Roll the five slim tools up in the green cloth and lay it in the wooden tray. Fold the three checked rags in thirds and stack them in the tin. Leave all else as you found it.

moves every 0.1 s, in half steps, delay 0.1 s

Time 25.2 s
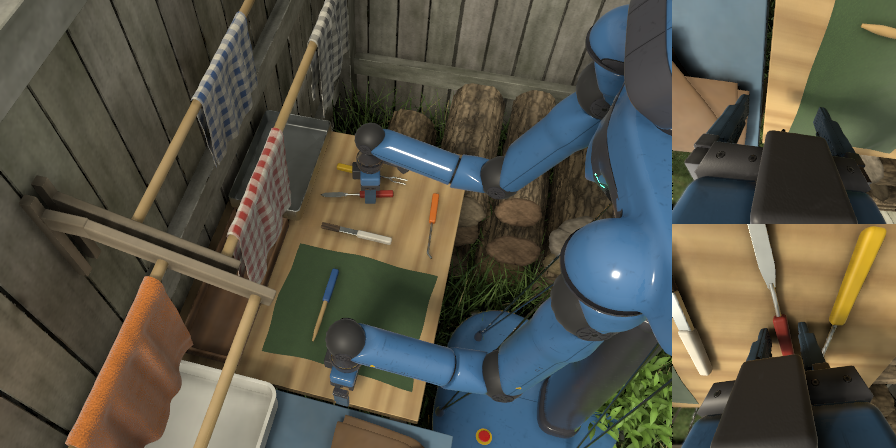C558 R507853496500600500503500600040e581797466 L492837362500600500528500596094e567802352

hold
hold
hold
hold
hold
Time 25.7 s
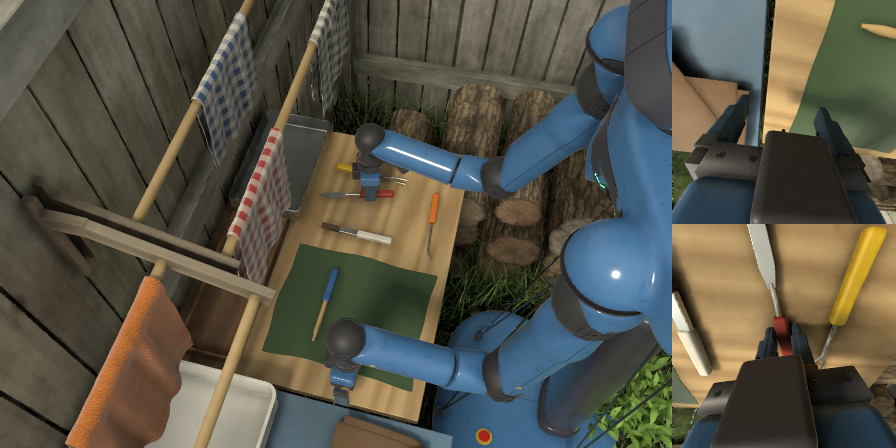C558 R507854496500600500503500600018e581797466 L492837362500600500528500596094e567802352

hold
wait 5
R501490498
R501480498500498500500
R499470496
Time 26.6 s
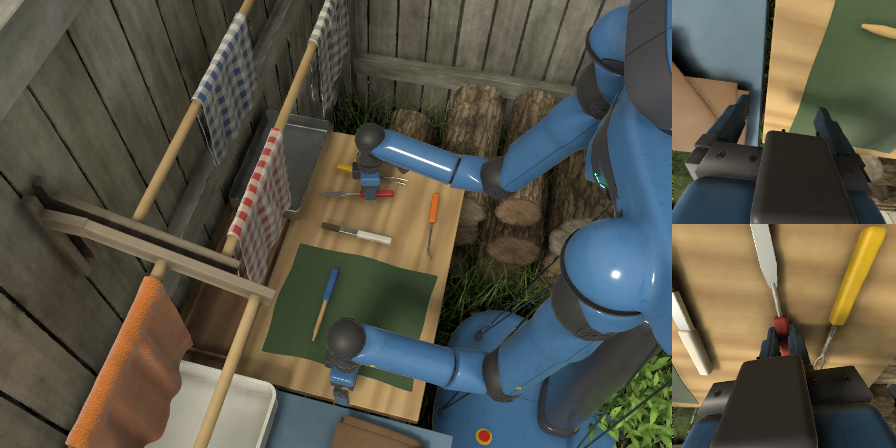C558 R507853496500600500503500600017e581797466 L492837362500600500528500596094e567802352

R499462496500496500500
R499466496500496500500
R498476494500496500500
R497486490500494500500
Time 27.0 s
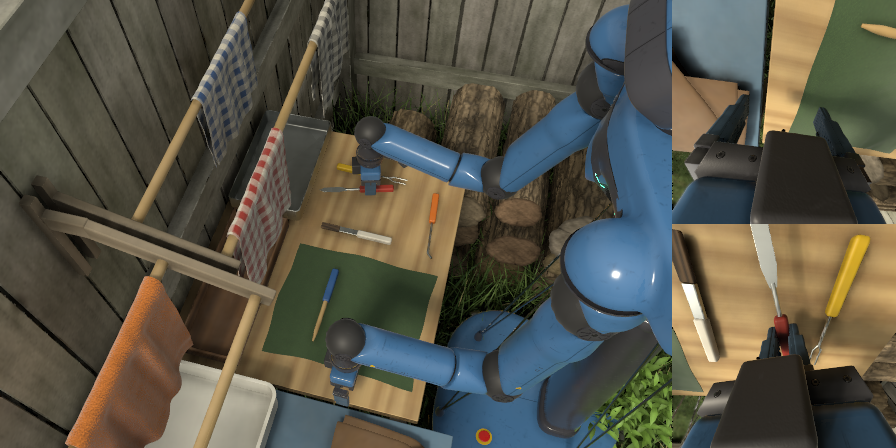C558 R507845495500600500500500600017e581797466 L492837362500600500528500596094e567802352

R496496487500490500500
R494500479500486500500
R494500471500484500500
R493498460500480500500
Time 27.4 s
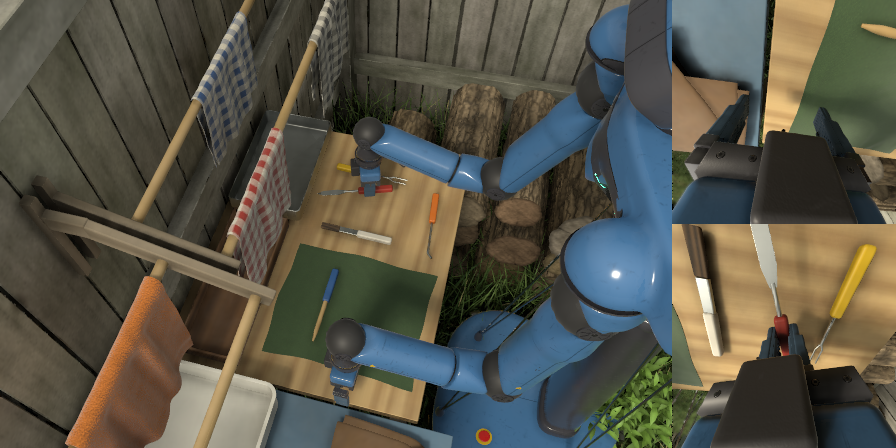C558 R506844492500600500493500600017e581797465 L492837362500600500528500596094e567802352

R491500455500476500500
R487500450500474500500
R486500446500472500500
R487500441498470501500
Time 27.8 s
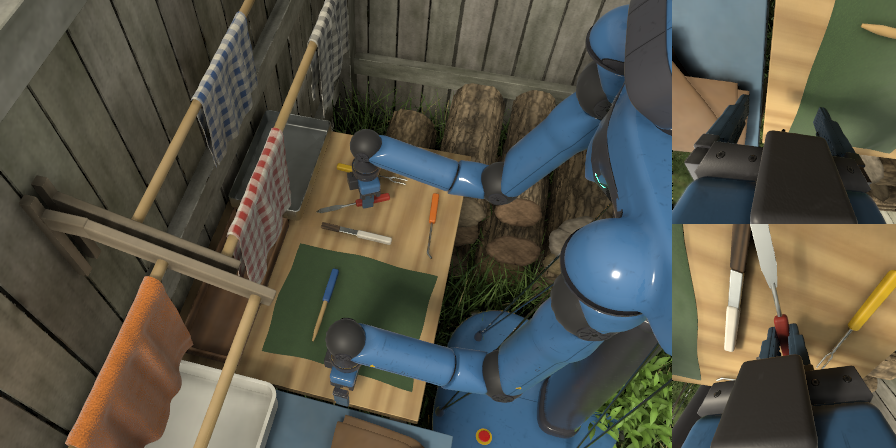C558 R504844482500600500476500597017e580797462 L492837362500600500528500596094e567802352

R488500437498468501500
R485498436500466500500
R485498434500466500500
R484500430500464500500
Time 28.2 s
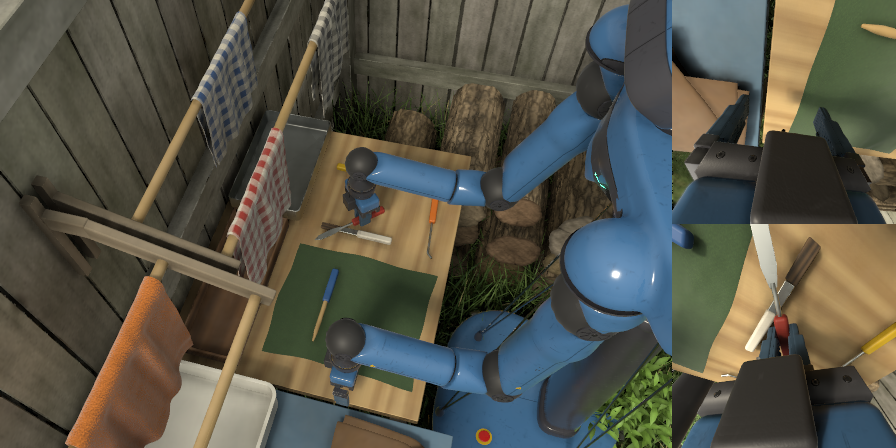C558 R500844467500600500450500587017e579797456 L492837362500600500528500596094e567802352

R484500430500464500500
R484498430500466500500
R484498432498466501500
R485500434498466501500
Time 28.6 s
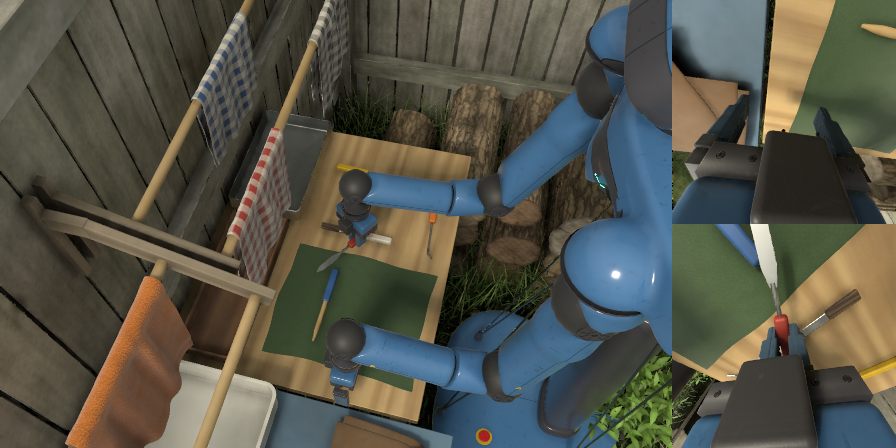C558 R497844451500600500429500570017e576796452 L492837362500600500528500596094e567802352

R485500436500468500500
R486500437500470500500
R487500441500470500500
R486500446498474501500
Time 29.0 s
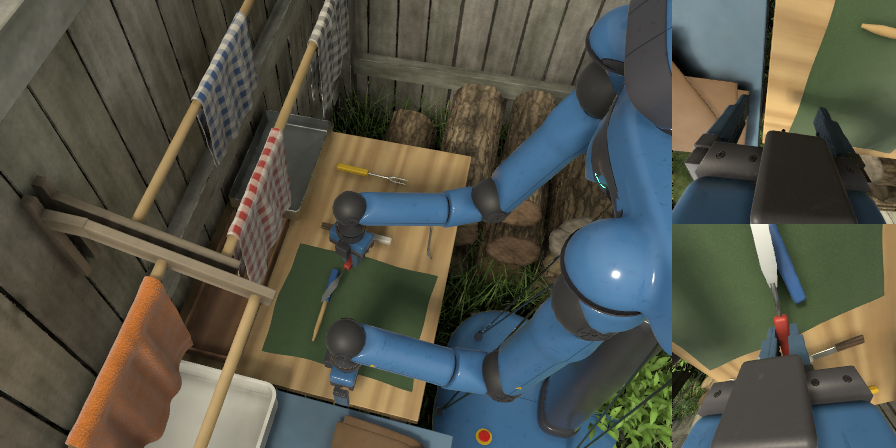C558 R494845439500600500415500553017e573794448 L492837362500600500528500596094e567802352

R488498451498478501500
R492500457500480500500
R491500463500482500500
R494500473500488500500
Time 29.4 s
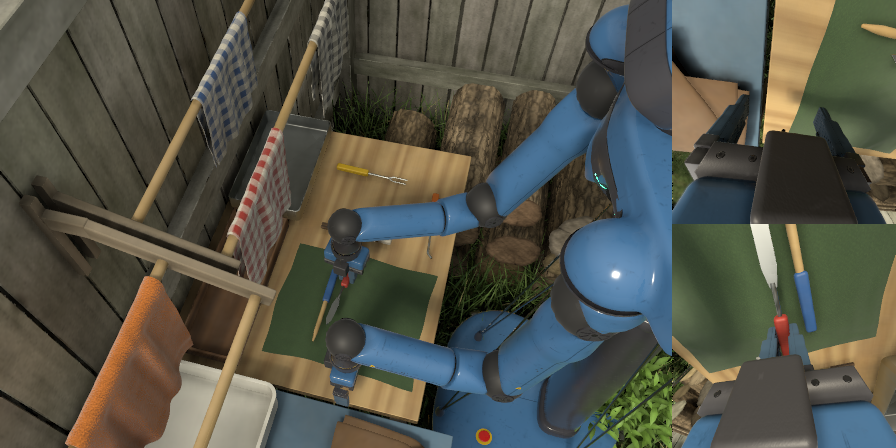C558 R492845428500600500407500537017e570792444 L492837362500600500528500596094e567802352

R494500479500492500500
R496504485500494500500
R497510490
R498518492498498501500
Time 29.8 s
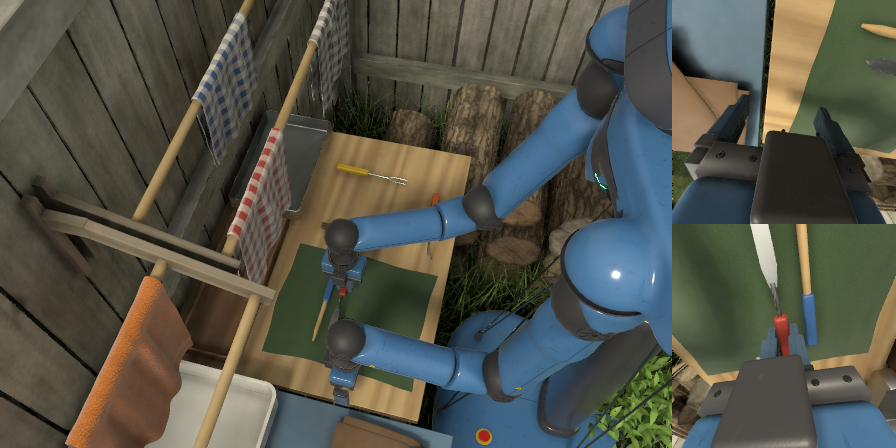C558 R490846422500600500404500530017e567790441 L492837362500600500528500596094e567802352

R498522492
R498524492500498500500
R496524495
R497518497
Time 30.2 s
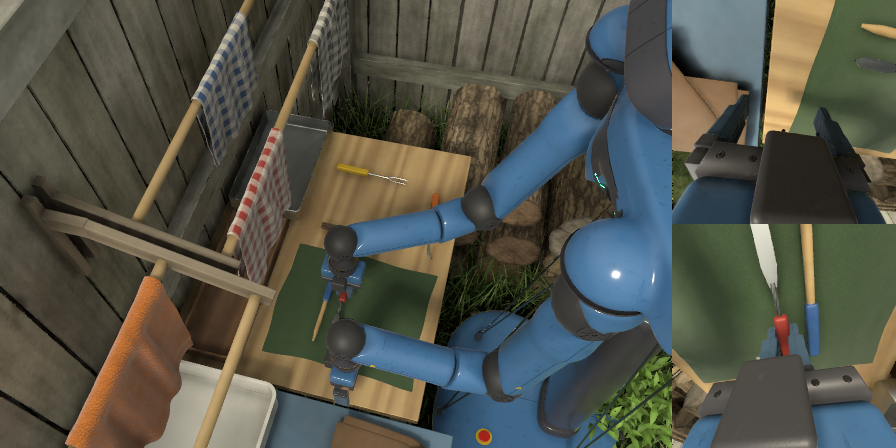C558 R489851421500600500404500528017e567790441 L492837362500600500528500596094e567802352

R498512499
R499506498
hold
hold
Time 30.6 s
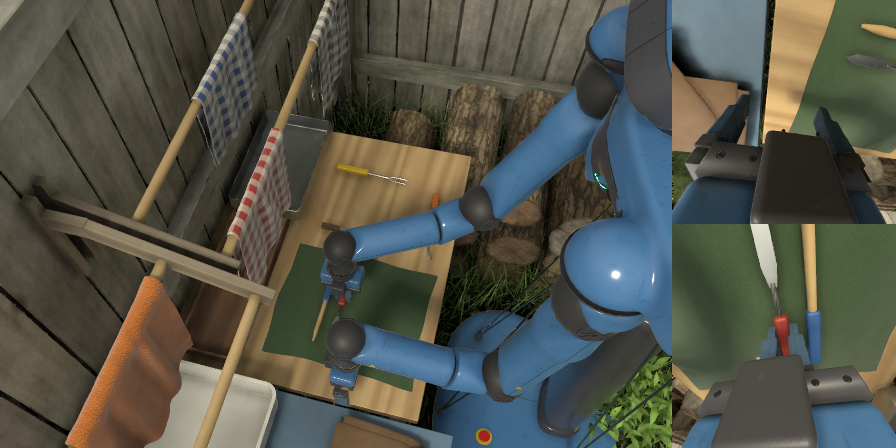C558 R489853420500600500404500528017e566790441 L492837362500600500528500596094e567802352

hold
hold
R500498500500498500511
hold
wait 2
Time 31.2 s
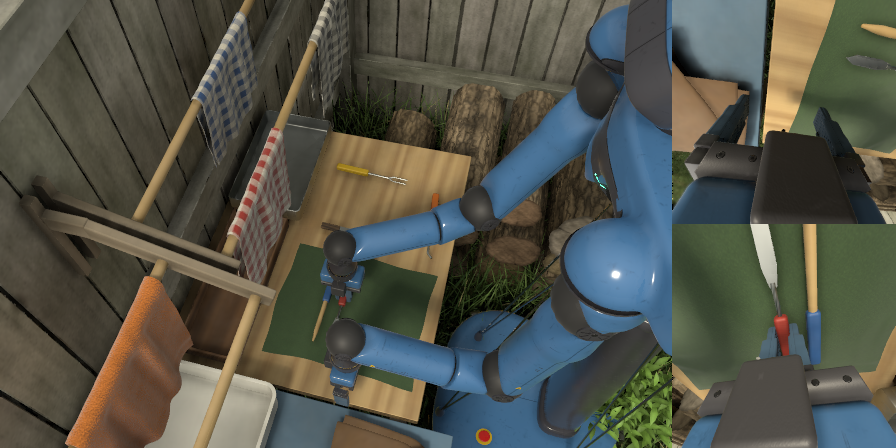C558 R489853420500600500404500527017e566790441 L492837362500600500528500596094e567802352

hold
hold
hold
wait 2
R501492502
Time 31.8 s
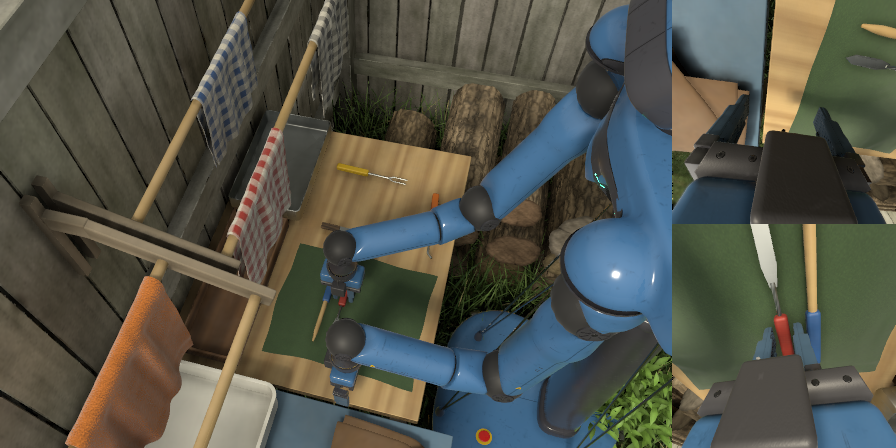C558 R489853420500600500404500527028e566790441 L492837362500600500528500596094e567802352

R501484502500502500500
R501476502
R502472501500502500500
R501474502
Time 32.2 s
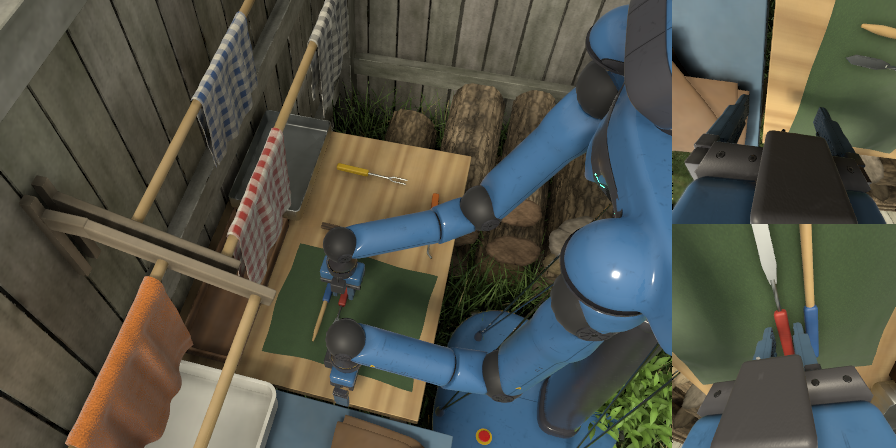C558 R489848421500600500404500529028e567790441 L492837362500600500528500596094e567802352

R501482502500502500500
R500490500
hold
hold
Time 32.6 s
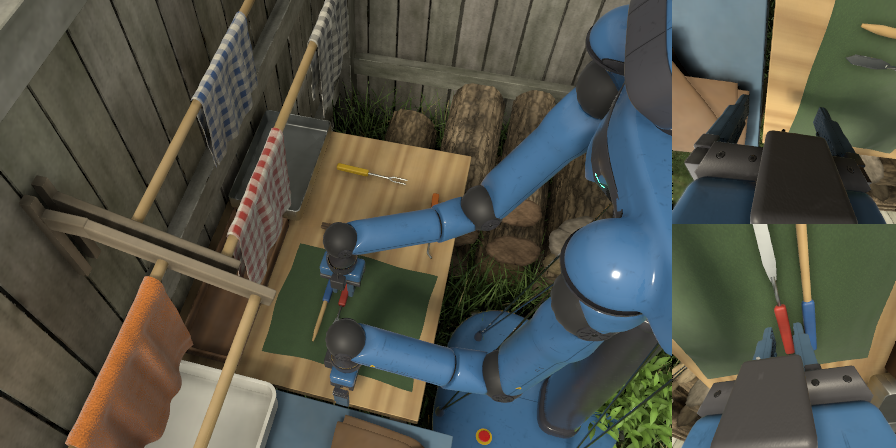C558 R489846421500600500404500530028e567790441 L492837362500600500528500596094e567802352

R501500504500502500500
R500500508500504500503
R503498516500508500500
R505498524500512500500
R505500532500516500500
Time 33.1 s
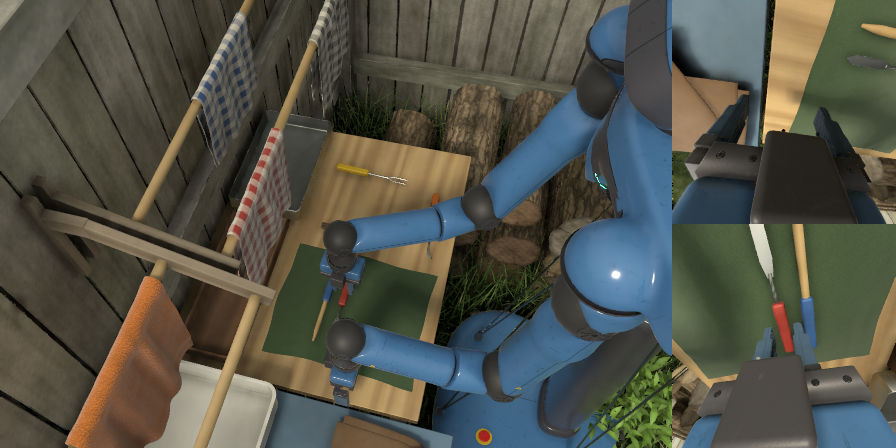C558 R490846423500600500406500534030e568791442 L492837362500600500528500596094e567802352

R505500540500518500500 L500498500500500500497
R505500546500522500500 L501500504
R506498550502524499500 L501500510500500500493
R508498556502526499500 L504500520
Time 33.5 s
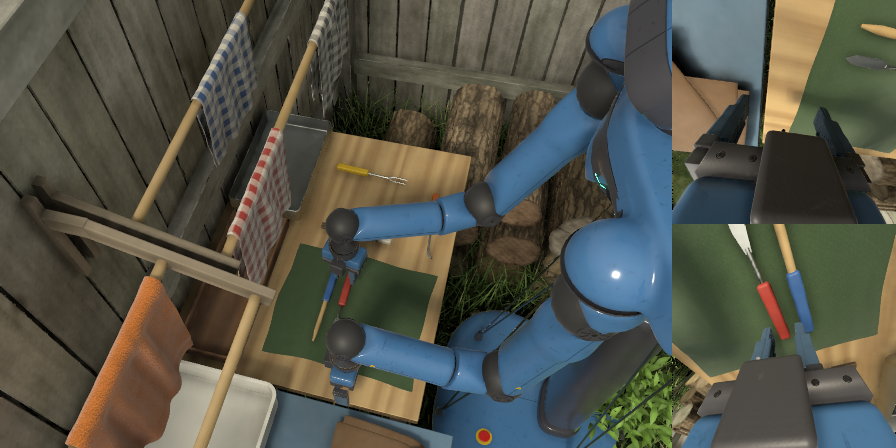C558 R490846431500600499411500546031e569792445 L492837363500600500528500596094e567802352

R510498562500530500503 L505500530500500500493
R509498566500532500500 L507500538
R507498569500532500500 L507500546500500500497
R508500571500534500500 L507500554
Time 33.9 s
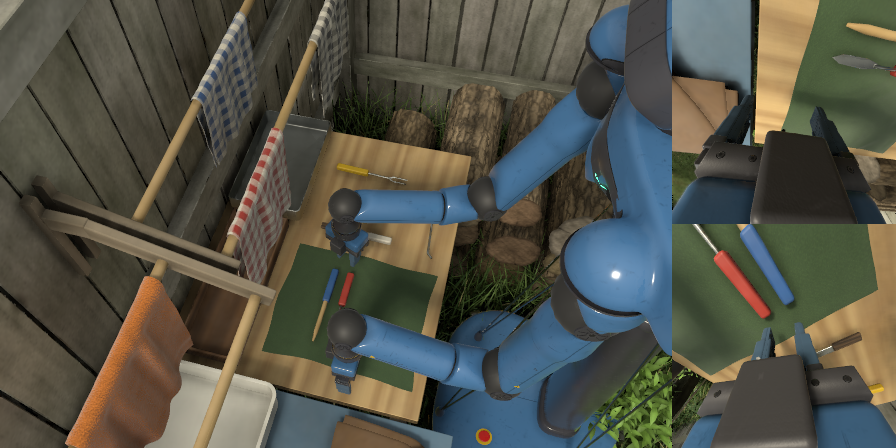C558 R492845446500600500425500566033e572794451 L493837370500600500528500596080e567802353

R511500572500536500500 L507502560500502500497
R509498574500536500500 L509502566
R510498576502538499500 L510502570502500499496
R510498578502538499500 L511502574
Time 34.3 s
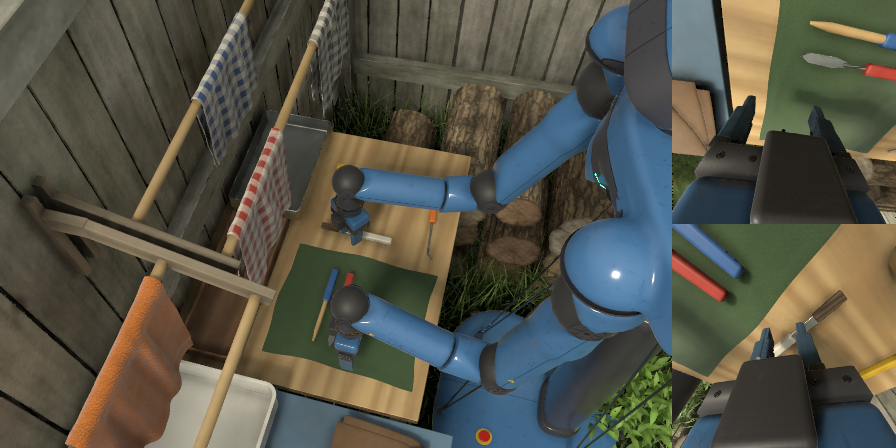C558 R494845462500600499446500584034e574795457 L495838384500600499529500596073e566802357

R510498576500538500503 L510502578500500500496
R510498576500536500500 L509502583
R509498574500536500504 L513502586500502500497
R509498572500536500500 L512502586
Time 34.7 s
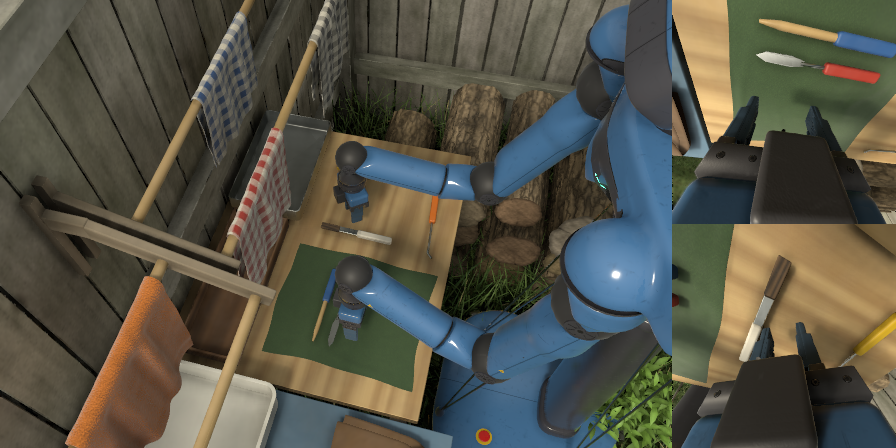C558 R496845479500600500472500596034e574794463 L497838401500600499529501596066e562800363

R508498571502534499500 L511502586502500501497
R507498569502532499500 L511502586
R508498564500532500500 L513504586502502499496
R509498560500530500500 L512504584
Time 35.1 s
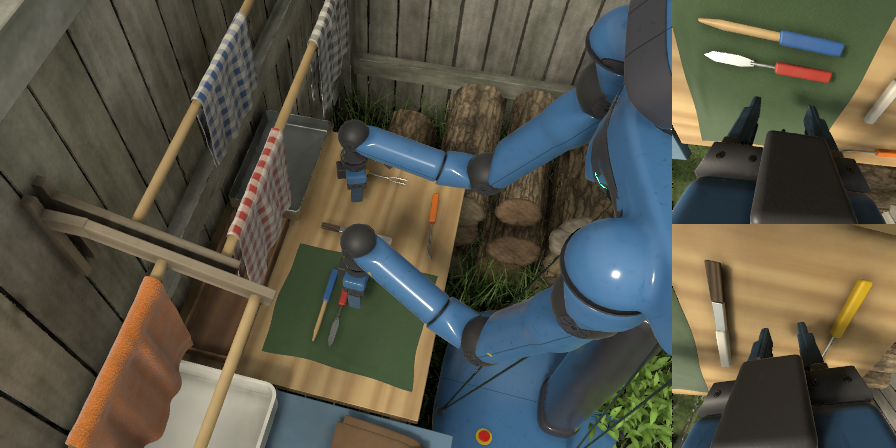C558 R498845495500600500498500600038e573793468 L499839420500600500529500596059e558797371

R508498556500526500500 L511504582500500500497
R506500550502524499503 L511504580
R505498544502522499500 L512504576502502499496
R503498539500518500500 L510504570
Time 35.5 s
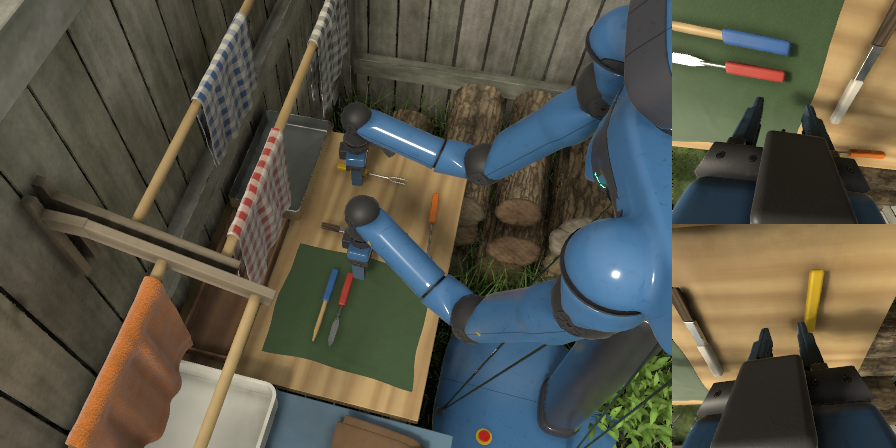C558 R499845505500600500516500599038e572791472 L501840436500600499529501596056e555794379

R503498530500516500504 L508504564502500499497
R502498522500512500500 L507504558
R501498516501508502500 L507504554500500500496
R501506510 L507506546
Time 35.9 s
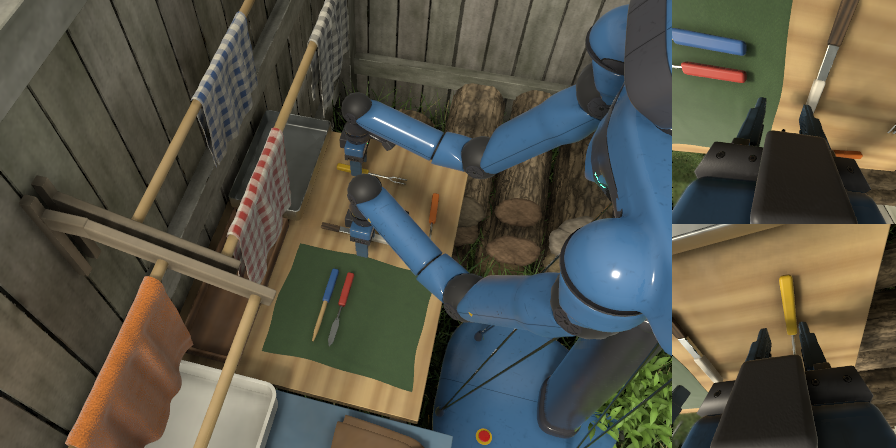C558 R500844513500600500528500596042e571790476 L503842452500600500530500595045e552788391

R502512506500502500500 L505506538501502502497
R501518504500502500500 L504506528
R499524504502502499500 L502506520502500499500
R501528504502502499500 L500510513
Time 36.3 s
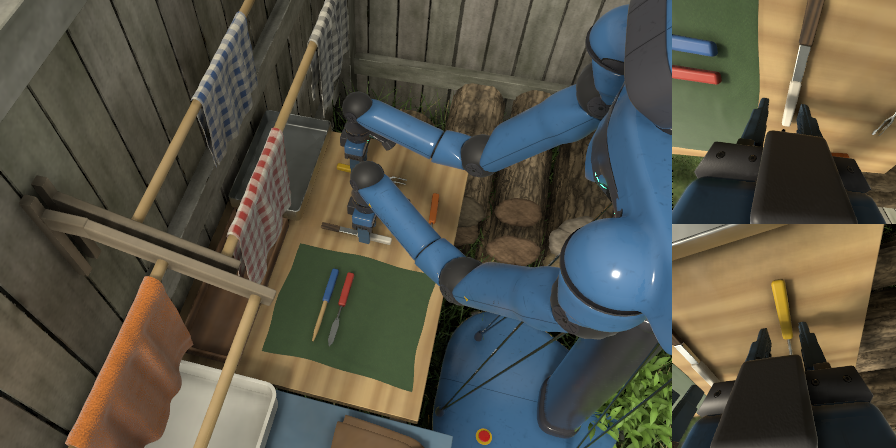C558 R500848515500600500531500595042e570789476 L505843460500600500531500595042e551784395

R501526502500502500500 L500516506
R501522502 L502522506
R501514502 L502526506
R500506500 L502526506
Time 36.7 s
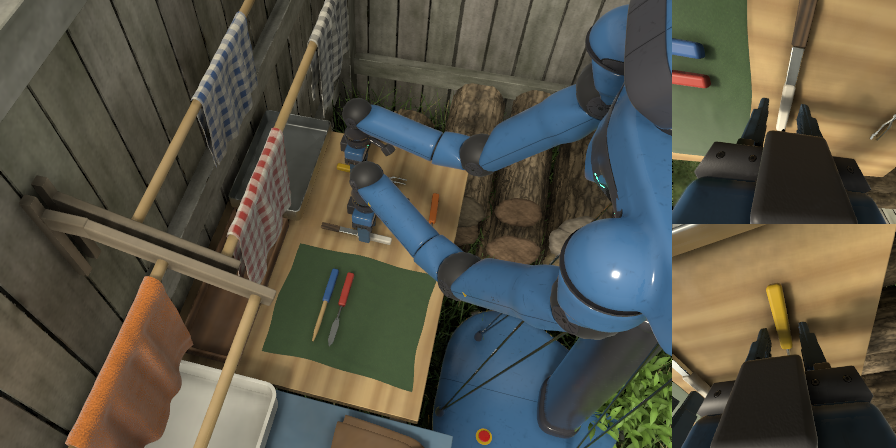C558 R500853515500600500532500595042e570789477 L505847462500600500530500595042e550783397

L501524504
L501520502
L500514500
R500500500 L500506500
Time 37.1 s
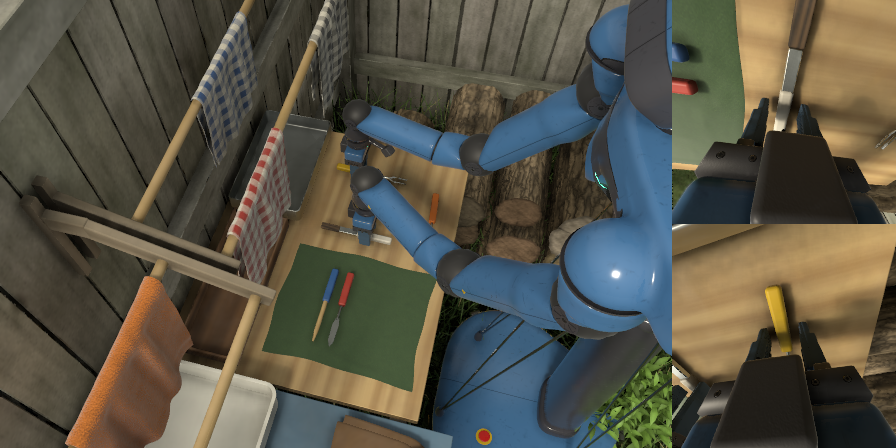C558 R500853515500600500532500595042e570789477 L505852463500600500530500595042e550782398

hold
hold
R500498500500500500460 L500500500500500500460
R500498500500500500460 L500500500500500500460
R500500500500500500460 L500498500500500500460
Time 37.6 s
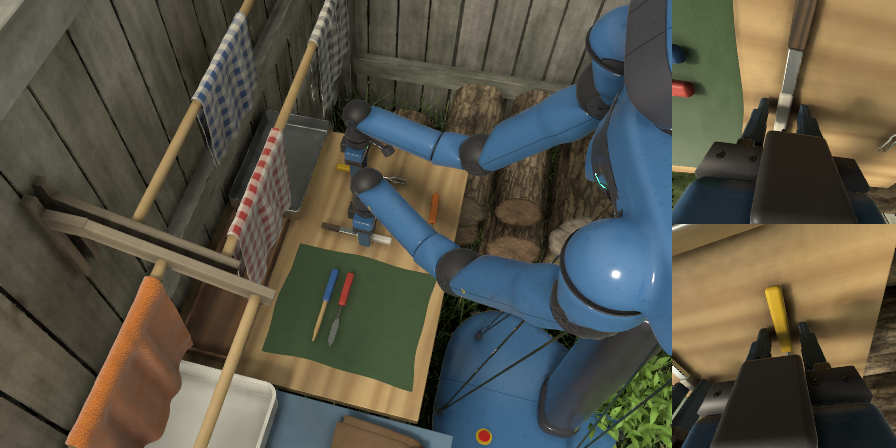C558 R500854515500600500532500595042e570789477 L504853463500600500530500595042e550782398

L500498500500500500463
hold
R500498500500500500474
hold
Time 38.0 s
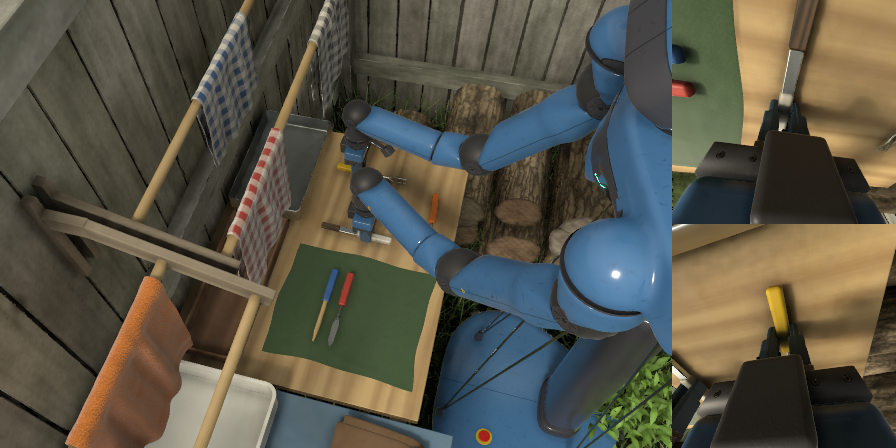C558 R500854515500600500532500595017e570789477 L504853463500600500530500595017e550782398

hold
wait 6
L502490499
L501480498
L499468498500502500500
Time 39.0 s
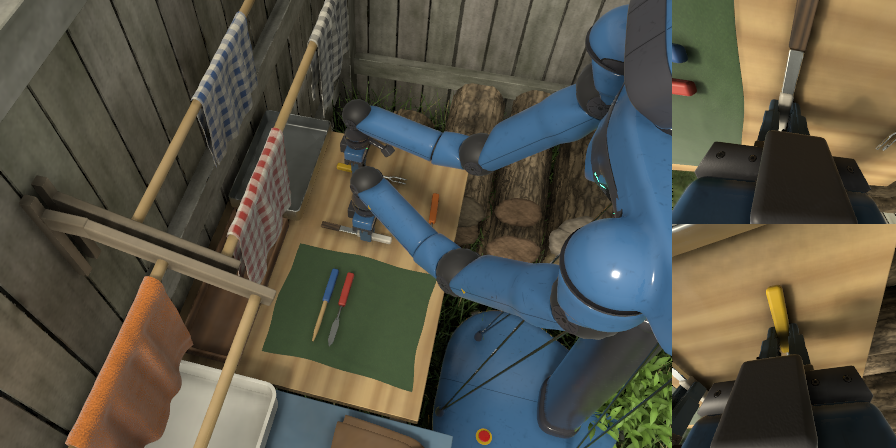C558 R500854515500600500532500595017e570789477 L505851463500600500530500595017e550782398

L499462496500504500500
L499466496500504500500
L498476494498504501500
L498486492498506501500
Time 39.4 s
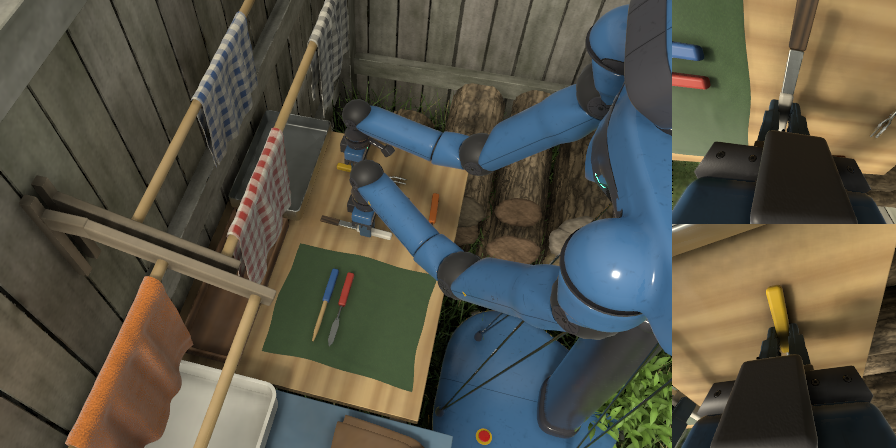C558 R500854515500600500532500595017e570789477 L504845462500600500533500594017e550783396

L497494490500510500500
L494500487500512500500
L492500481500514500500
L491500476500520500500
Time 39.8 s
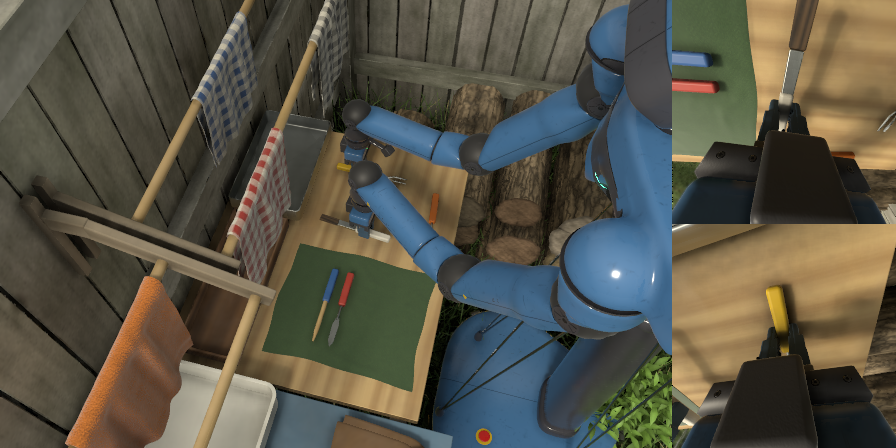C558 R500854515500600500532500595017e570789477 L503843460500600500540500592017e550784395

L490500472500522500500
L487498470500524500500
L486500467500528500500
L485500463500530500500
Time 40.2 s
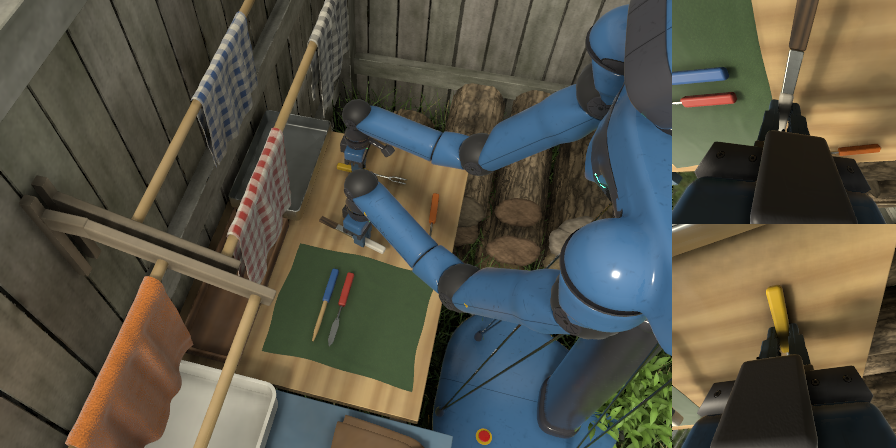C558 R500854515500600500532500595017e570789477 L500843452500600500558500581017e550787390

L483498461500532500500
L482500459500534500500
L481500458498534501500
L483500455498534501500
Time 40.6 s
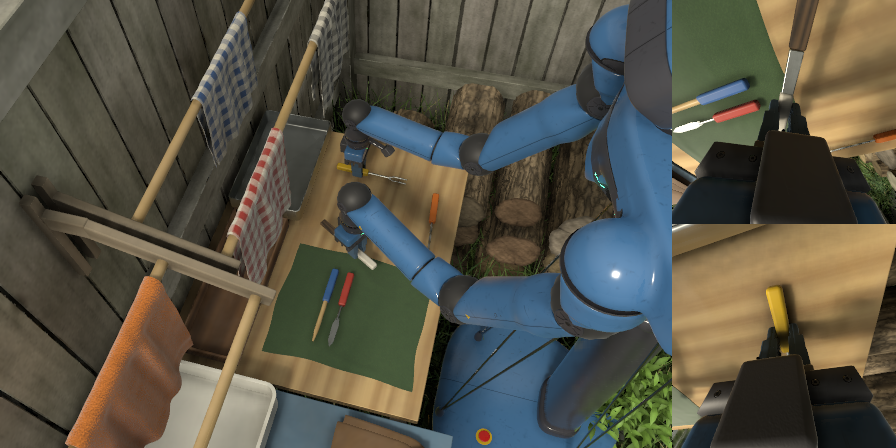C558 R500854515500600500532500595017e570789477 L497843445500600500575500567017e550789386

L480498454500536500500
L480500454500536500500
L480500454500536500500
L480500454500538500500
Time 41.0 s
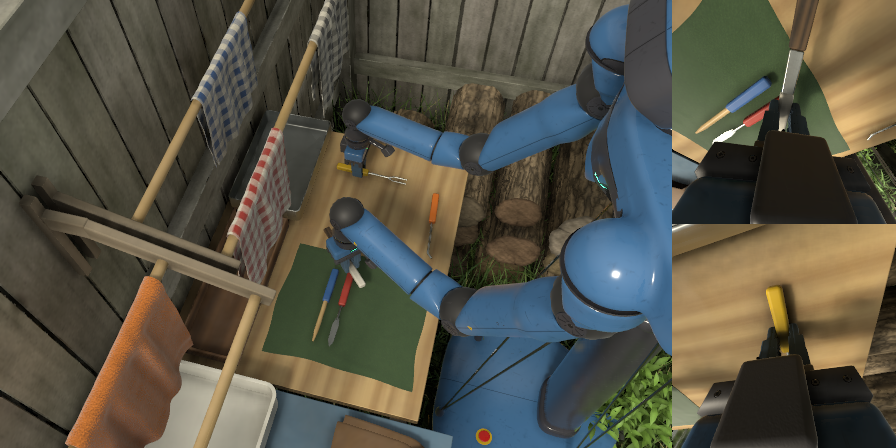C558 R500854515500600500532500595017e570789477 L493844435500600500590500544017e551792381

L480500454500538500500
L481500456498536501500
L479498456498534501500
L481500458500532500500
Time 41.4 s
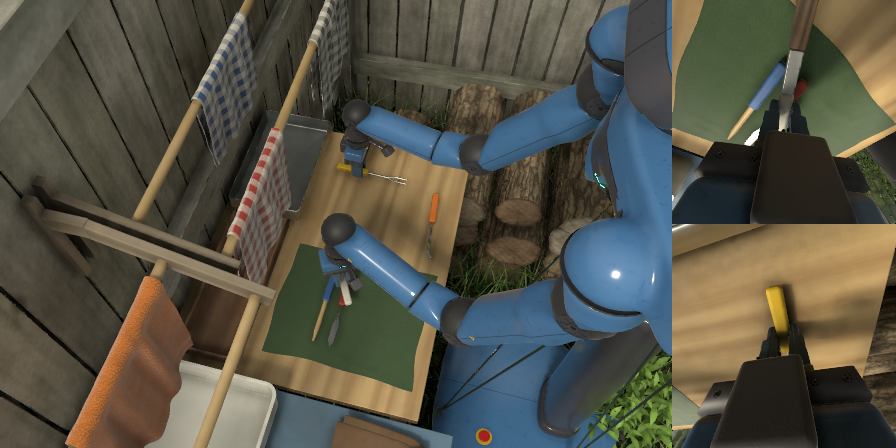C558 R500854515500600500532500595017e570789477 L488844425500600500598500517017e550793376

L482500459500530500500
L484500461500530500500
L486498465500528500500
L486498467500524500500
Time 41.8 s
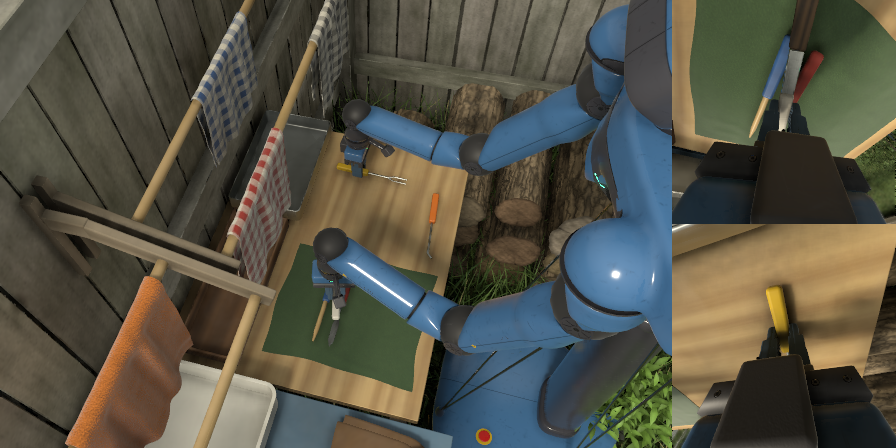C558 R500854515500600500532500595017e570789477 L484844416500600500600500494017e550794372

L487500470500522500500
L488500474500518500500
L490500480499514502500
L493500483499512502500
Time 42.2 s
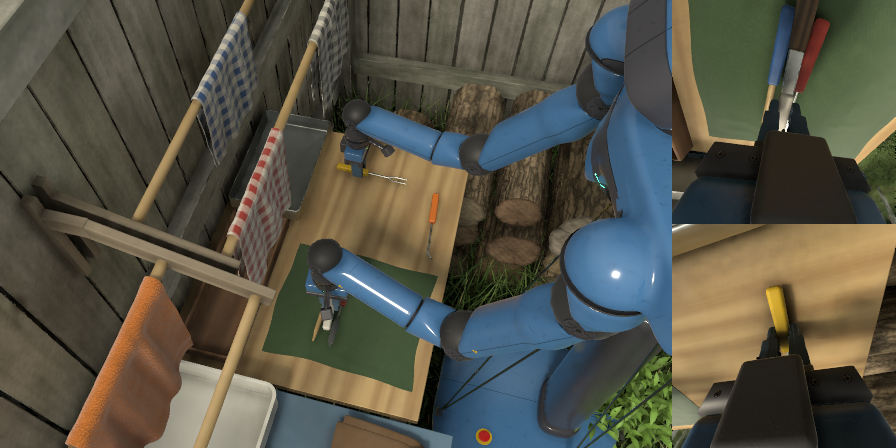C558 R500854515500600500532500595017e570789477 L481844410500600500598500479017e549795370

L496500487500508500500
L495506491500504500500
L496512493500502500500
L498520494500502500500
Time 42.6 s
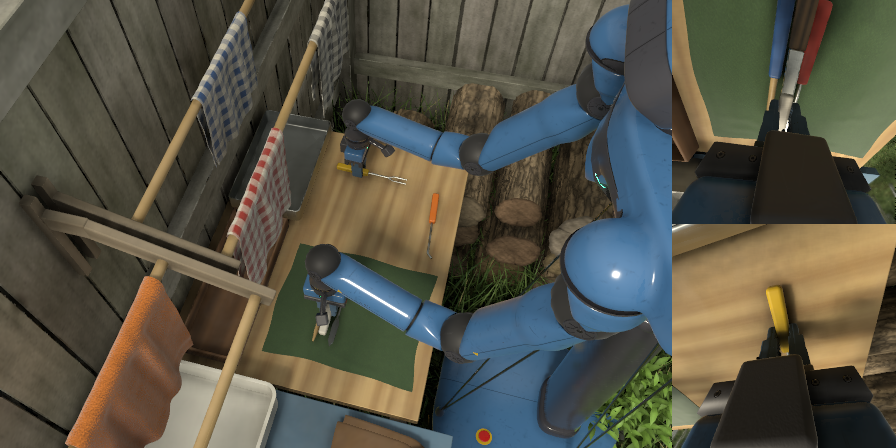C558 R500854515500600500532500595017e570789477 L480845407500600500596500473017e550795368

L499524496
L499522496
L499516496
L499508498500502500500
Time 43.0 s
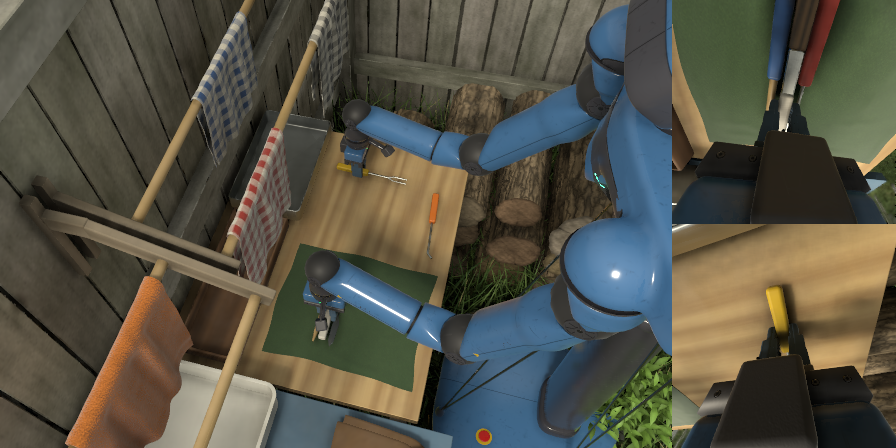C558 R500854515500600500532500595017e570789477 L480850406500600500596500473017e550795368

hold
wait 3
L500498500500500500511
hold
L500500500
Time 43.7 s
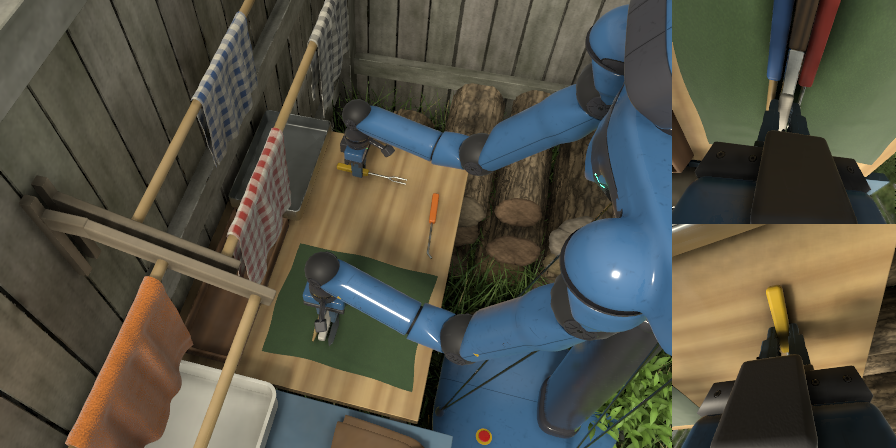C558 R500854515500600500532500595017e570789477 L480850406500600500596500472021e550795368

hold
hold
hold
hold
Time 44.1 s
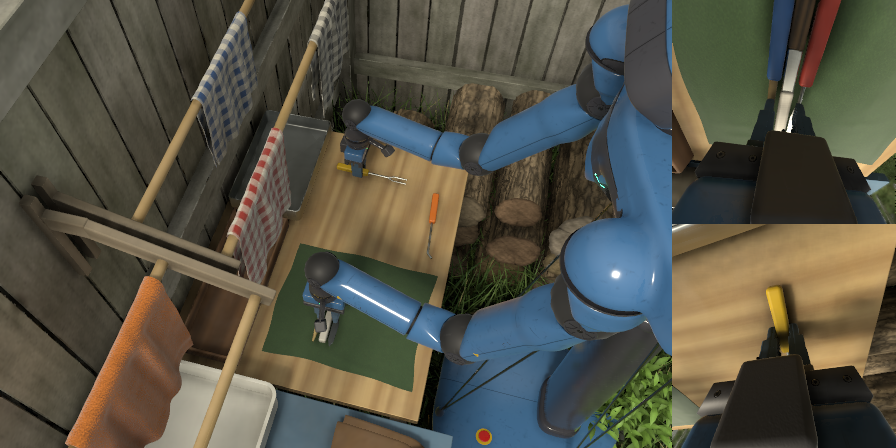C558 R500854515500600500532500595017e570789477 L480850406500600500596500472028e550795368

hold
L500496500
L500488500
L499480498
L501474496
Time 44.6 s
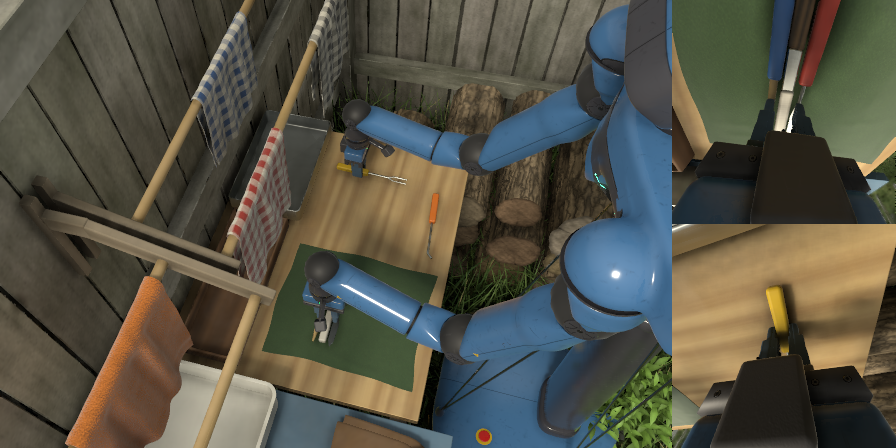C558 R500854515500600500532500595017e570789477 L480849406500600500596500472028e550795368

L499474496
L501480496
L499486498
hold
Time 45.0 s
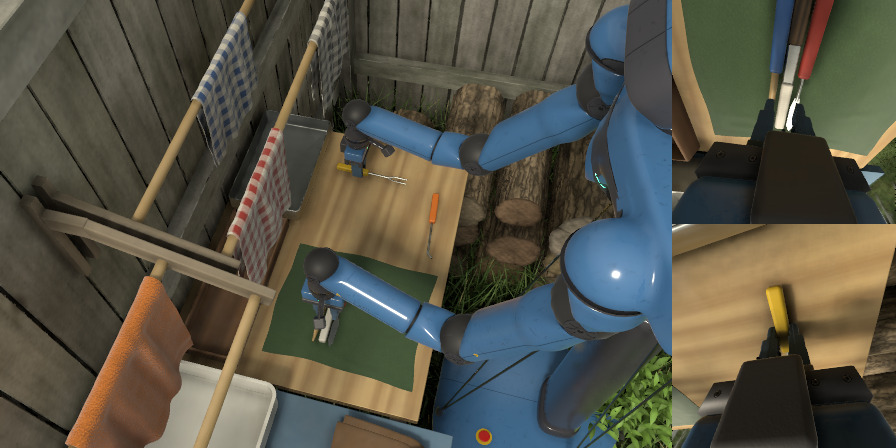C558 R500854515500600500532500595017e570789477 L479844405500600500596500472028e549795368

L500498500
hold
hold
R501488498 L498498494500500500503
R501476498 L497498488
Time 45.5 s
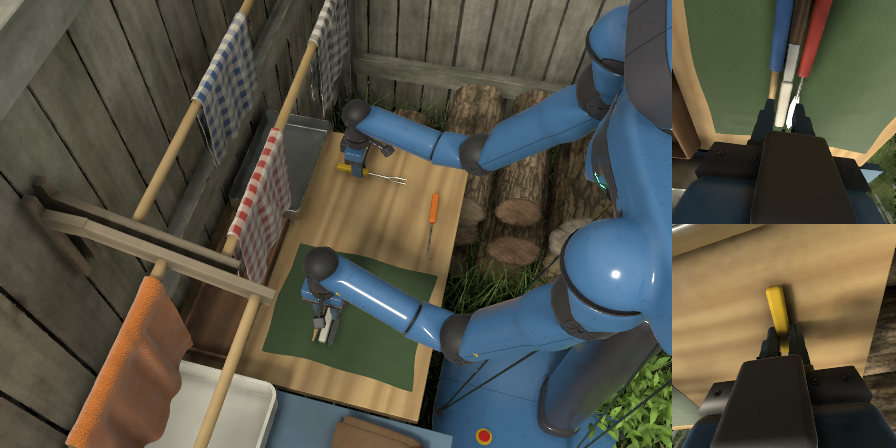C558 R500853515500600500532500595017e570789477 L479843405500600500596500472028e549795368

R501466498500498500500 L492498481
R501458496500496500500 L488496474
R501462496500496500500 L486494465
R501472496500496500500 L481494458
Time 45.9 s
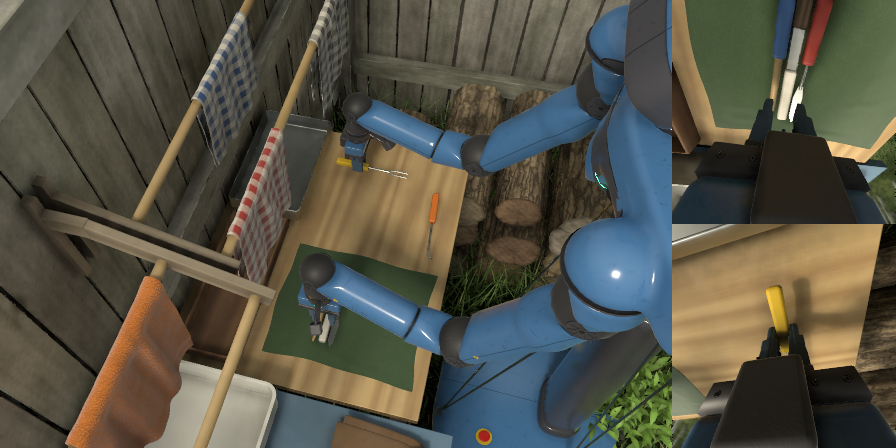C558 R500845514500600500530500596017e570790476 L477843399500600500596500472031e548795366

R502484491500494500500 L480494452
R500494485500492500500 L479494450
R496498478500488500500 L478494446500500500503
R493498469500486500500 L475492443
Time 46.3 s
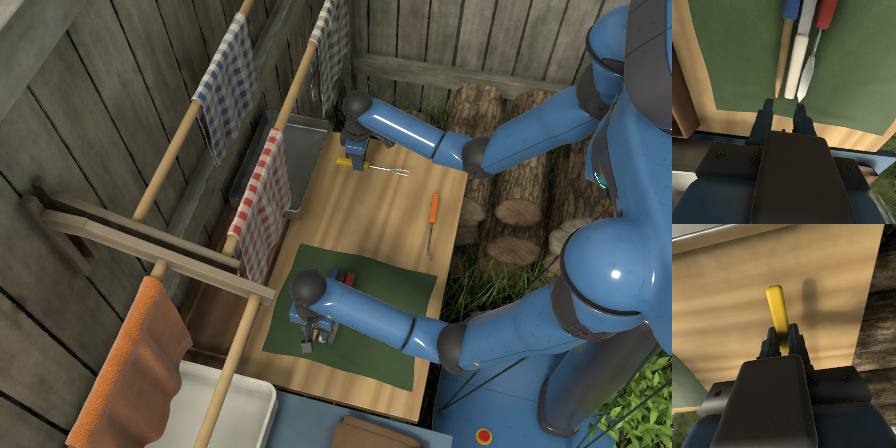C558 R500843511500600500523500597017e571790475 L472842388500600500596500472031e547795362

R492498459500482500500 L475492443
R491498455500480500500 L477494442
R489500447500476500500 L477494444
R489500441500474500500 L477492448
